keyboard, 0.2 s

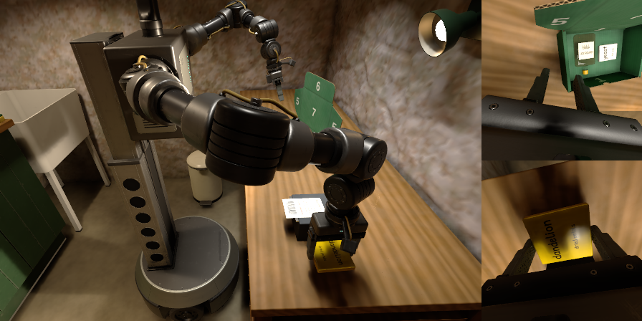R 207 537 382, 0 100 0, -100 0 -8, 89. L 177 417 1131, 25 95 -18, -4 -17 -98, 40. Base. Camera 598, -1 56 83, 100 2 0

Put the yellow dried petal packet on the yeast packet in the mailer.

R> d2 r32 w24 q1 x1
